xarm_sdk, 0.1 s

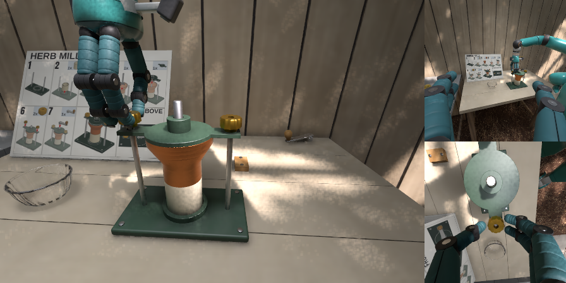R 468 -50 174, -2 1 -100, -84 55 2, 31, tips 0 -25 145, 12 24 146, -12 24 147. L 247 440 376, 68 -72 -11, -73 -69 0, 126, tips 0 75 145, 12 -74 147, -12 -74 147. Base. Head -26 23. Camera 191 -41 234, 83 -41 -39, -44 -90 0
right.set_servo_cartesian([468.1, -50.0, 173.6, 178.8, -0.2, -123.2])
right.set_gripper_position(212)
right.move_thumb(0.0, -24.7, 145.3)
right.move_index(11.5, 23.6, 146.5)
right.move_middle(-11.5, 24.0, 147.0)
left.set_servo_cartesian([247.2, 439.5, 375.6, -177.8, -83.9, -48.9])
left.set_gripper_position(850)
left.move_thumb(0.0, 75.1, 145.4)
left.move_index(11.5, -74.1, 146.5)
left.move_middle(-11.5, -74.1, 146.5)
base.move(0.0, 0.0, 0.0)
head.move(-26.2, 22.8)

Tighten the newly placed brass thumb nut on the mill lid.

right.set_servo_cartesian([468.5, -49.1, 173.6, 178.8, 0.3, -94.7])
right.move_thumb(0.0, -23.9, 145.3)
right.move_index(11.5, 24.2, 146.4)
right.move_middle(-11.5, 23.8, 146.9)
left.set_servo_cartesian([247.4, 439.6, 375.7, -177.7, -84.0, -49.0])
base.move(0.1, 0.0, 0.0)
head.move(-26.1, 22.8)
